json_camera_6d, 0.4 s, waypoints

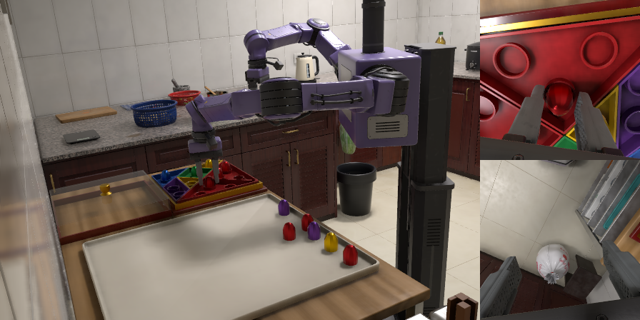R 74 -213 1624, 8 95 31, -42 31 -85, 94. L -94 57 1332, 8 95 31, -99 12 -12, 37. Base. Camera 502, -8 -95 -31
{"right": {"position": [0.074, -0.213, 1.624], "rotation": [0.904, 0.061, -0.424, -0.421, 0.309, -0.853], "gripper": 0.094}, "left": {"position": [-0.094, 0.057, 1.332], "rotation": [0.151, 0.295, -0.944, -0.985, 0.124, -0.119], "gripper": 0.037}, "base": [0.000, 0.000, 0.000]}

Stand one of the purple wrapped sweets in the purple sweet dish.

{"right": {"position": [0.074, -0.213, 1.624], "rotation": [0.904, 0.062, -0.424, -0.421, 0.309, -0.853], "gripper": 0.094}, "left": {"position": [-0.093, 0.033, 1.320], "rotation": [0.151, 0.294, -0.944, -0.985, 0.124, -0.119], "gripper": 0.037}, "base": [0.000, 0.000, 0.000]}
